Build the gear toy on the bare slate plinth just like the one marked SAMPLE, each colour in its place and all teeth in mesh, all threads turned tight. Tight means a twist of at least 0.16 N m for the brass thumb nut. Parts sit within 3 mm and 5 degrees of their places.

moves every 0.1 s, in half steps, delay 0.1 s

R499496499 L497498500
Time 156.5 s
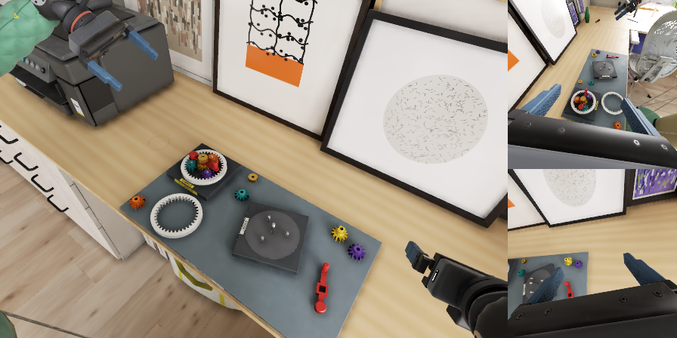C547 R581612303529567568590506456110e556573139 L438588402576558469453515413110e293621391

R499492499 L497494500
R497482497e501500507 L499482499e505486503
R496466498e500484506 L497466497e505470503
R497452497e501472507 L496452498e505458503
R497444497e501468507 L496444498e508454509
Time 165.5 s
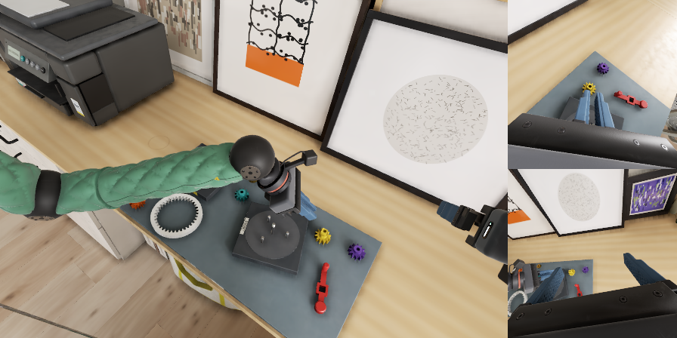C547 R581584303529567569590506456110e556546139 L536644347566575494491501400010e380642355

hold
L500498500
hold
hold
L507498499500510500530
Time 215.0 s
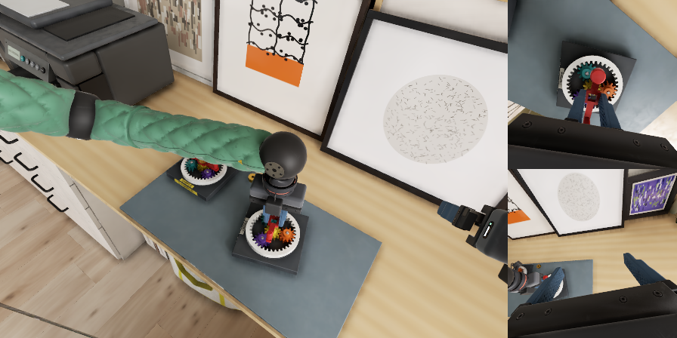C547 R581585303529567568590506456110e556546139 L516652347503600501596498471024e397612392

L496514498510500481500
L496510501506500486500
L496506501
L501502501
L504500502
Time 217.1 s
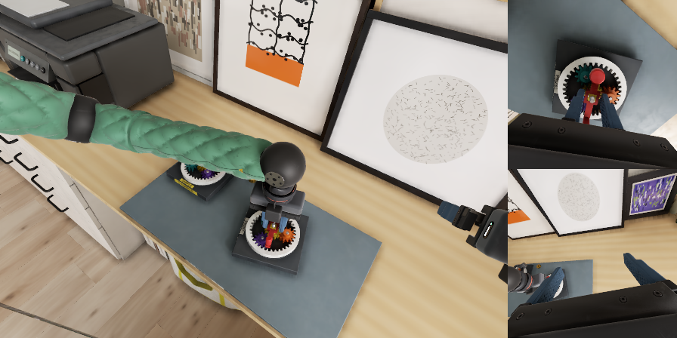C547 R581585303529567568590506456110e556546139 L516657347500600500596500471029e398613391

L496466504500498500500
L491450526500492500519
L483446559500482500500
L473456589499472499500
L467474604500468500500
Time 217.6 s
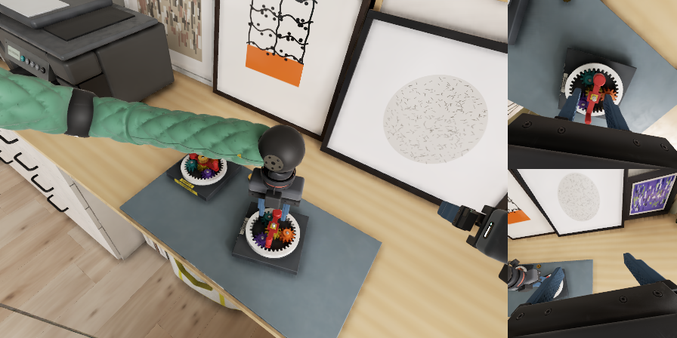C547 R581585303529567569590506456110e556546140 L514648355500600500598500480048e393609396

L469490609500466500500
L470496610500466500500
L470504607500466500500
L470514602500468500500
L474532585500474500500
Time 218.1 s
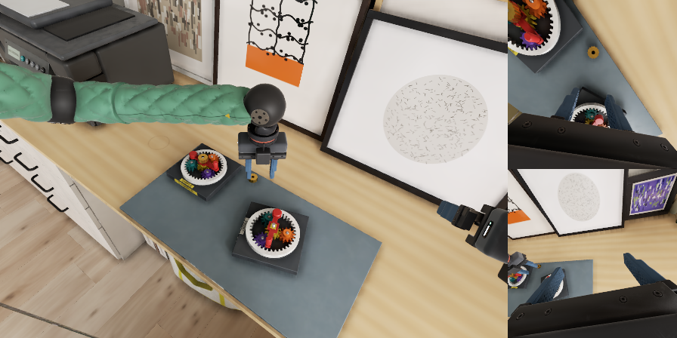C547 R581585303529567568590506456110e556545139 L507647383500600500599500510048e381607402

L481550566500480500500
L490556536501488499500
L493552517
L496536504
L497516500
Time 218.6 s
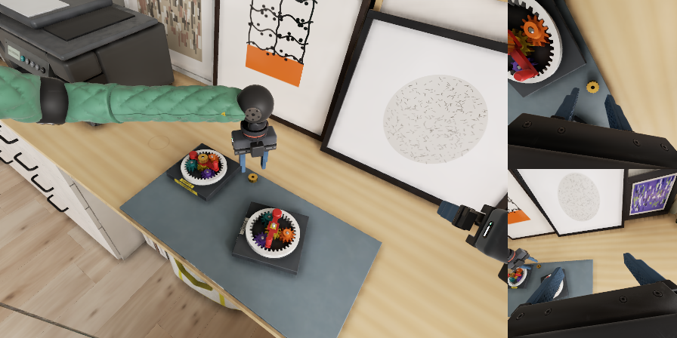C547 R581585303529567568590506456110e556545139 L503660396500600500597500523048e377609401

L497500500500500500500
hold
hold
L499514499500500500494
L499530499
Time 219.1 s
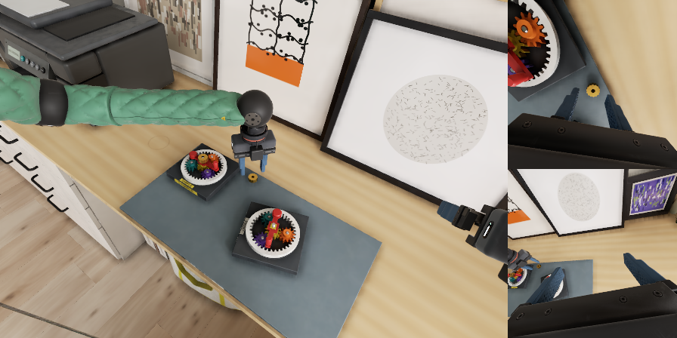C547 R581585303529567568590506456110e556545139 L503661396500600500597500523048e377609401

L499536499
L497528500
L496516501
hold
hold
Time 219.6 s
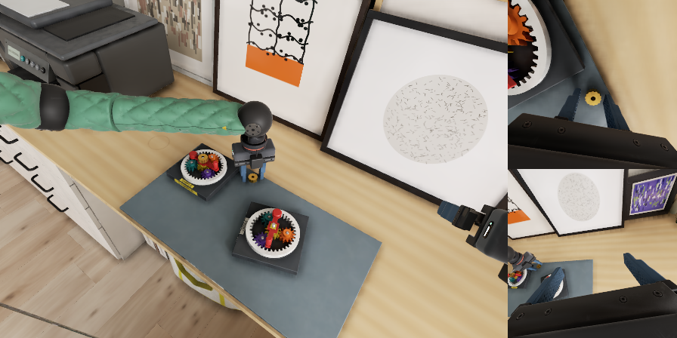C547 R581585303529567568590506456110e556545139 L503669396500600500597500523042e377611399

L497496500500500500476
hold
hold
hold
L500494500
L499480499
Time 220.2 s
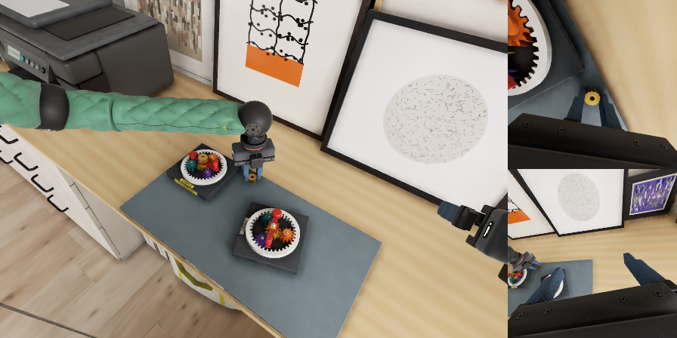C547 R581585303529567568590506456110e556545139 L503669396500600500597500523026e377611399

L499458496
L501434483501494499490
L506418465500488500500
L513426437500482500500
L520446418500476500500
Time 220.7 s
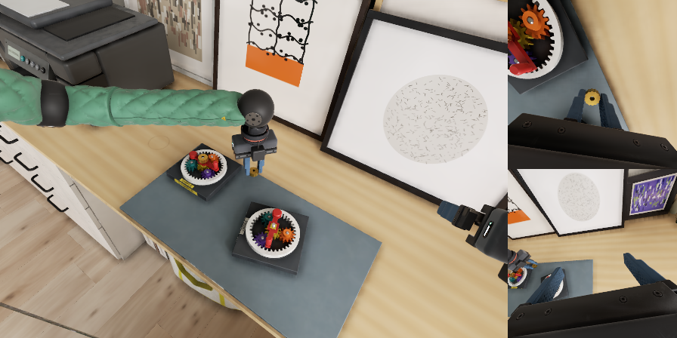C547 R581585303529567568590506456110e556545139 L505655391500600500596499529026e379610399

L524470404500472500500e552506483
L525482397500468500500e555506480
L524490398500468500500e556504482
L523494396497470500500e556504479
L522494408499472499500e554510470
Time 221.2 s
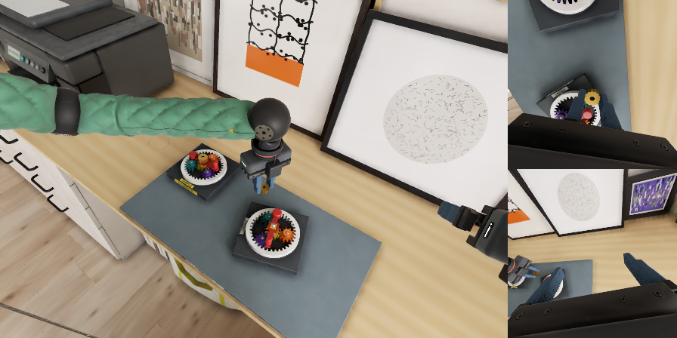C547 R581585303529567568590506456110e556545139 L511649367500600501586499551026e389612395

L519496413499474499500
L514502431500480500500
L508506452500486500500
L504504478
L499500493
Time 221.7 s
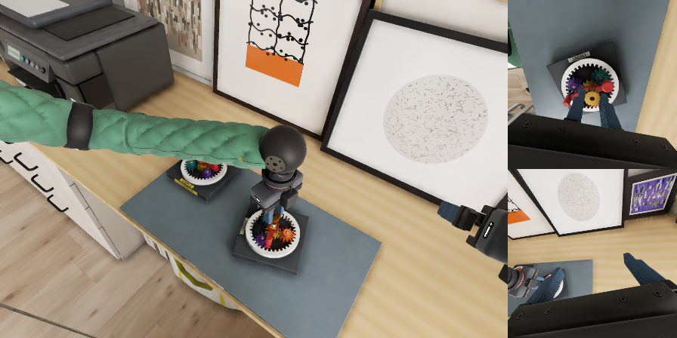C547 R581585303529567568590506456110e556545139 L516649348500600500574500567026e397616387

hold
hold
L497504500
L497510500
L496512498
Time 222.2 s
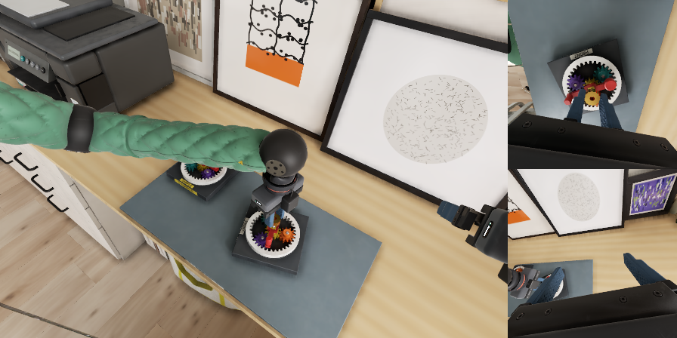C547 R581585303529567568590506456110e556546139 L516651347500600500574500568026e397617386

L497508500
L497506500
L497504500
L497504500
hold
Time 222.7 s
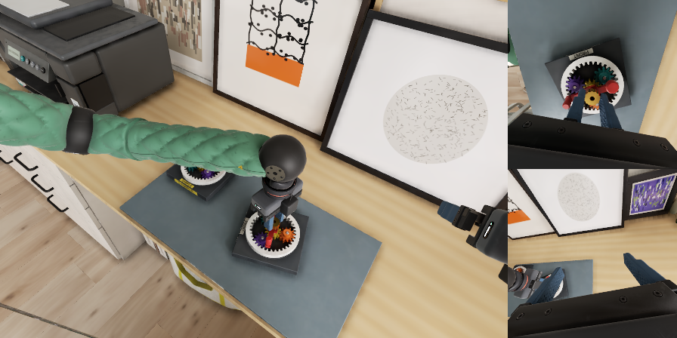C547 R581585303529567568590506456110e556546139 L516653347500600500574500568026e397618386

L499500501
hold
hold
L499500501500544500500
L499500501500588500500
L497500500500608500500
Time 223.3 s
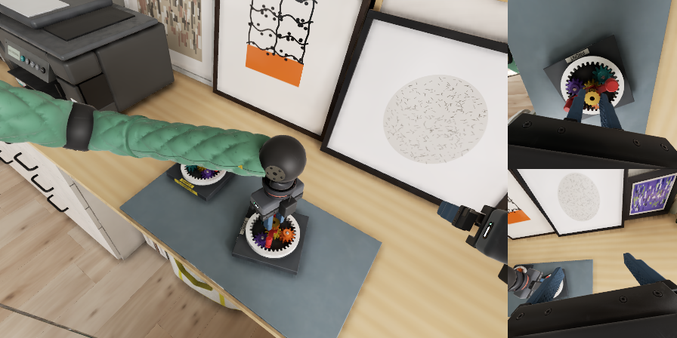C547 R581585303529567568590506456110e556546140 L516654347500600500590500543026e398613390

L497500500501612499500
L497500500501612499500
L496500501503614500500
L496500501501612501500
L496500501500612500500
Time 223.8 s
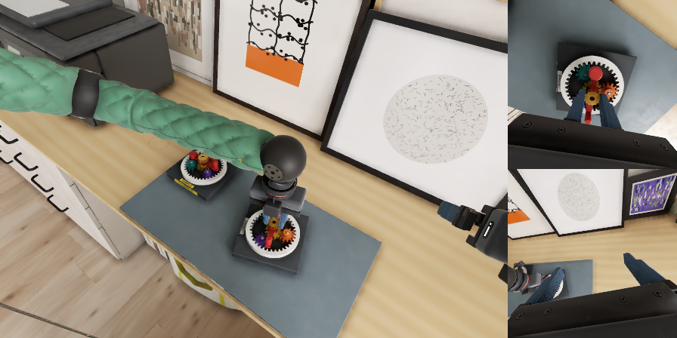C547 R581585303529567568590506456110e556545139 L516654347500600500585500448026e402599402

L496500501500612500500
L496500501503612500500
L496500501503614500500
L494500503500610500500
L494500503500612500500
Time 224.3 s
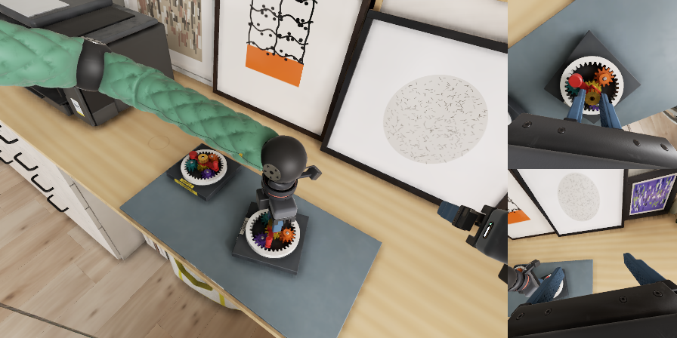C547 R581585303529567568590506456110e556546139 L516654347500600500503499400026e407585410

L494500503503614500500
L494500503503610500500
L494500503501610501500
L496500504503610500500
L496500504503612500500
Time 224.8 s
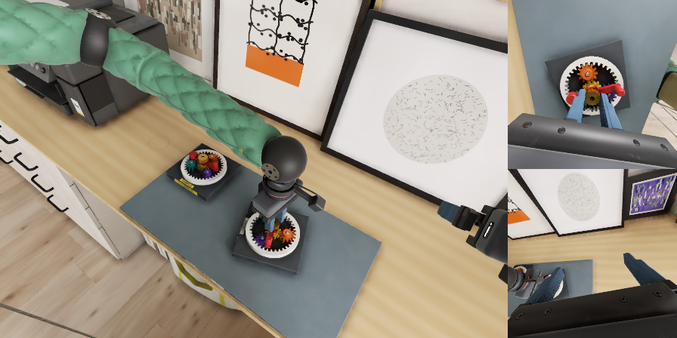C547 R581585303529567568590506456110e556546139 L516654346500600499423500436026e411575414

L496500504503614500500
L496500504501614499500
L496500504501612501500
L497500505503612500500
L497498505501610499500
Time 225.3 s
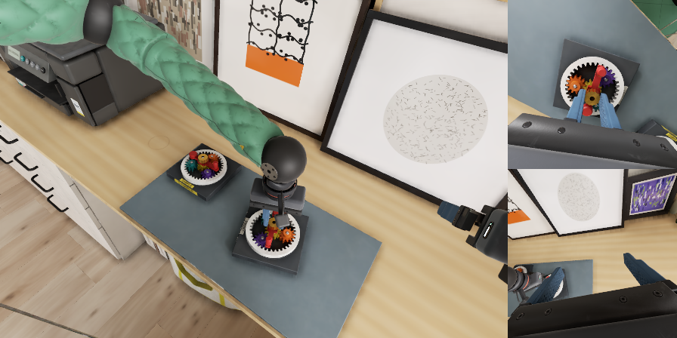C547 R581585303529567568590506456110e556546139 L516654346500600499405500531026e416563416

L497498505501610499500
L497498505501612499500
L498498504503612500500
L498498504503610500500
L498498504501604499510
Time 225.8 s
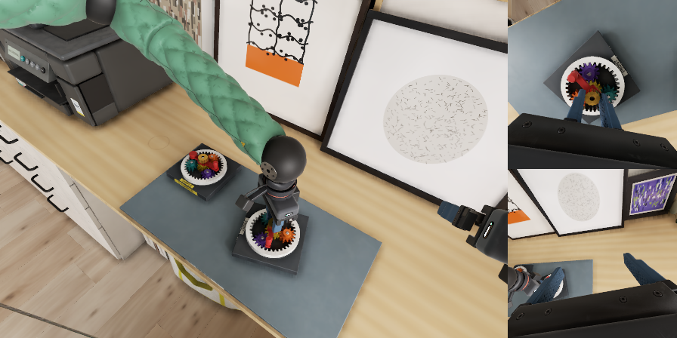C547 R581585303529567568590506456110e556546139 L516654347500600499484501599026e422550417

L498498504501568499508
hold
hold
L497498500
L497496497
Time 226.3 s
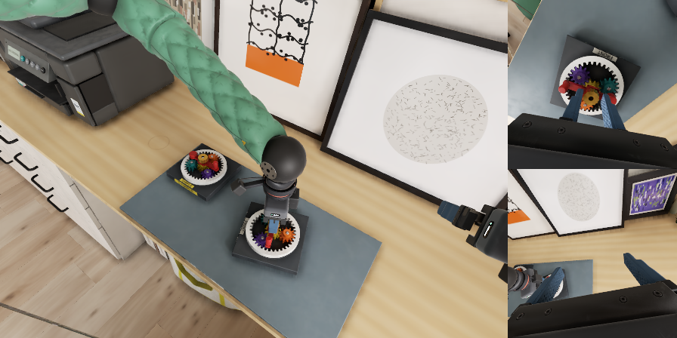C547 R581585303529567568590506456110e556545139 L516654347500600500514500599034e424548418

L496496496500494500500
L497496497500454500500
L497498500500412500500
L497498500500388500500
L497498500500386500500
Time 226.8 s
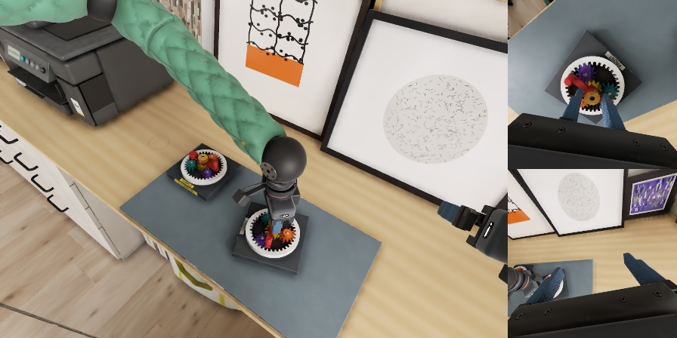C547 R581585303529567568590506456110e556545139 L516654347500600500463500593034e421553417

L497498500500384500500
L497498500501384499500
L497498500501384499500
L497498500499386499500
L497498500499384499500e488542489
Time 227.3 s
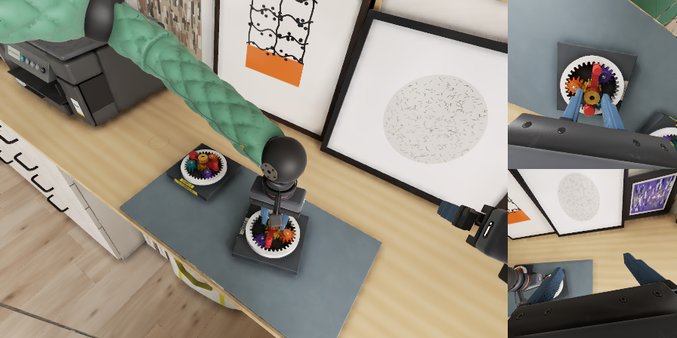C547 R581585303529567568590506456110e556545139 L516654347500600500401500516034e416564416

L497498500500384500500
L499496499500386500500
L496500498500386500500
L497498500501386499500
L497498500501386499500
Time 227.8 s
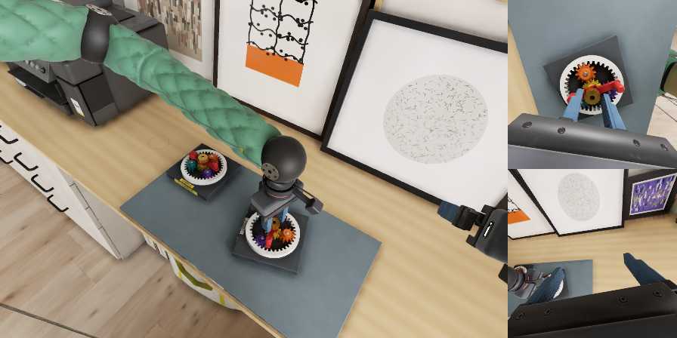C547 R581585303529567568590506456110e556545139 L516654347500600500430500429034e412573414

L497498500500386500500
L497498500500386500500
L497498500500384500500
L497498500501382499500
L497498500501386499500
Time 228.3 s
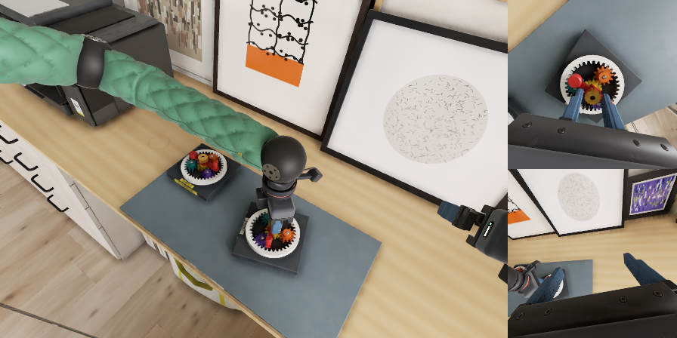C547 R581585303529567568590506456110e556545139 L516654347500600500535500407034e405589408

L499496499500386500500
L499498499500386500500
L497498500500386500500
L496498498500384500500
L497498500500384500500
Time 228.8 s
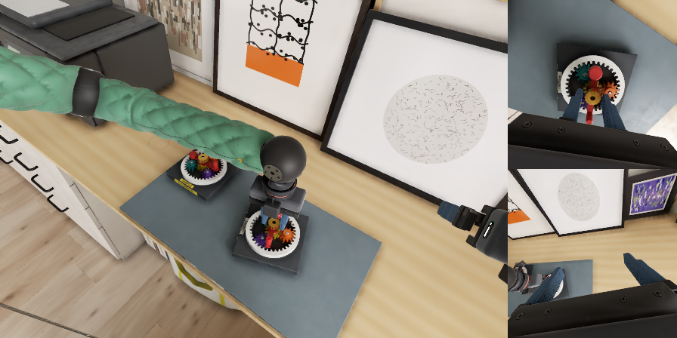C547 R581585303529567568590506456110e556545139 L516654347500600499599500483034e400604399

L497498500501386499500
L497498500501386499500
L499498499500386500500
L499498499500394500500
L497498500501430501500
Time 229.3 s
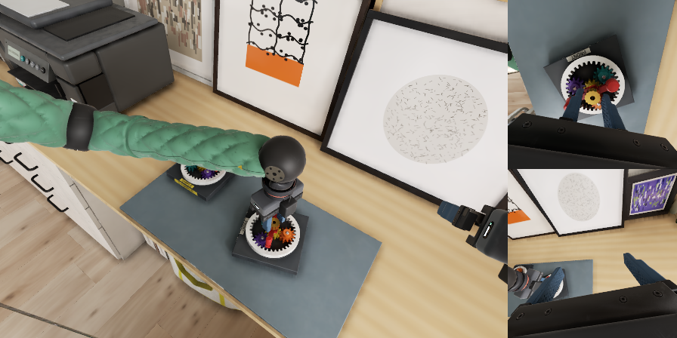C547 R581585303529567568590506456110e556546139 L516654347500600500566500575034e397619385

L497498500
hold
L496498501500500500483
hold
hold
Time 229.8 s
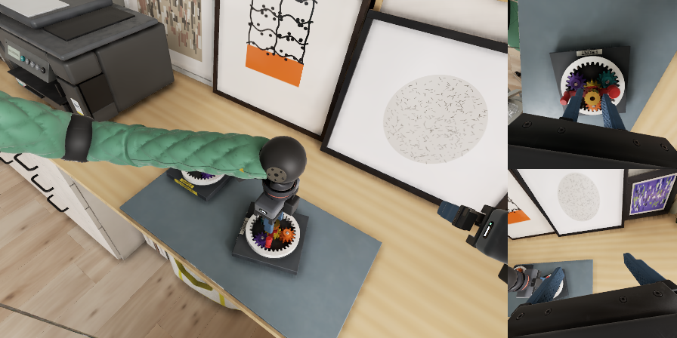C547 R581585303529567568590506456110e556546140 L516654347500600500556500583030e397621382

hold
hold
hold
L499496499500548500500
L499498499501594499500
L499498499499612499500
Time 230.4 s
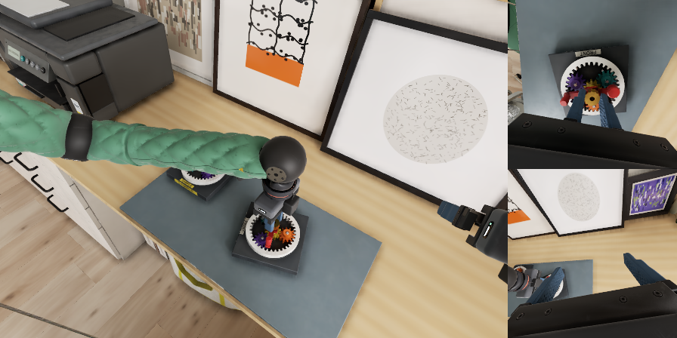C547 R581585303529567568590506456110e556546140 L516654347500600500574500568026e397616388

L499498499500612500500
L497496497501616499500
L496496498501614499500
L496496498500614500500
L496496498500616500500
